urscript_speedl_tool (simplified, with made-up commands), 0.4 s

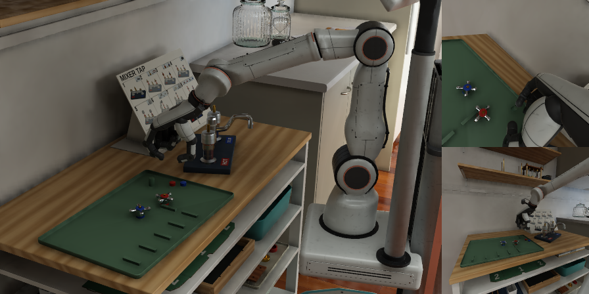R -134 746 1611, 1 100 1, -96 1 29, 22, tips 24 36 155, 24 97 157, 9 62 105, -14 57 94, -30 56 85. Base. Camera 857, 1 40 92, 100 -1 0

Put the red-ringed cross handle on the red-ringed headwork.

speedl(in_tool([0.131, 0.001, 0.102, 0.00, 0.01, -0.59]), a=5)
rq_move(214)
set_thumb([0.000, 0.000, 0.000])
set_index([0.000, 0.000, 0.000])
set_middle([0.000, 0.000, 0.000])
set_ring([0.000, 0.000, 0.000])
set_little([0.000, 0.000, 0.000])
set_base([0.000, 0.000, 0.000])
